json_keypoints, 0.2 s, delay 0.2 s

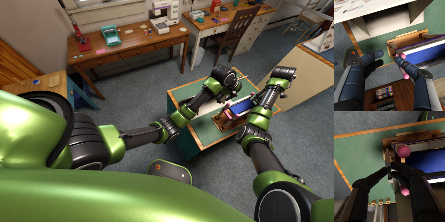R 702 -429 209, -3 3 -100, -63 78 4, 2, tips 0 -10 145, 12 8 146, -12 9 146. L 574 -182 270, 12 -9 -99, 35 -93 13, 25, tips 0 22 145, 12 -21 147, -12 -20 147. Base. Camera 98 17 835, 47 15 -87, 30 -96 0
{"right": {"points": [706.0, -432.4, 328.5, 709.3, -437.5, 208.2, 695.7, -420.6, 209.0], "thumb": [0.0, -10.1, 144.9], "index": [11.5, 8.1, 146.4], "middle": [-11.5, 9.3, 146.2]}, "left": {"points": [559.2, -171.4, 388.3, 581.9, -202.7, 272.5, 566.1, -161.1, 266.8], "thumb": [0.0, 21.5, 145.1], "index": [11.5, -20.8, 147.2], "middle": [-11.5, -20.2, 147.0]}, "base": [0.0, 0.0, 0.000]}

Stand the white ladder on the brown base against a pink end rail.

{"right": {"points": [705.9, -432.7, 320.2, 708.8, -437.3, 199.9, 696.1, -421.6, 200.7], "thumb": [0.0, -1.9, 141.7], "index": [11.5, -0.6, 142.6], "middle": [-11.5, 3.3, 144.1]}, "left": {"points": [559.2, -171.5, 388.3, 582.0, -203.0, 272.5, 566.0, -161.1, 266.8], "thumb": [0.0, 21.6, 145.1], "index": [11.5, -21.2, 147.2], "middle": [-11.5, -21.0, 147.0]}, "base": [0.1, 0.2, 0.000]}
